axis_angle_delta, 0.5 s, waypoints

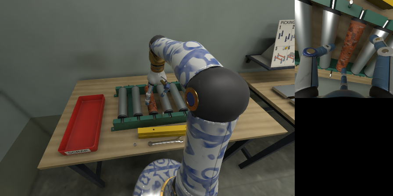R 474 29 128, -2 0 -100, 23 97 0, 109, tips 0 -33 146, 66 38 147, -66 38 147. Base. Camera 21 139 555, 71 -10 -70, -14 -99 0

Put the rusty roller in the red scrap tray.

position: 2.8 1.9 -0.1; rotation: 0.03 -0.05 1.00 12.8; gripper: 10.8; thumb: 0.0 0.0 0.0; index: 0.0 0.0 0.0; middle: 0.1 0.0 0.0
base: 0.0 0.0 0.0
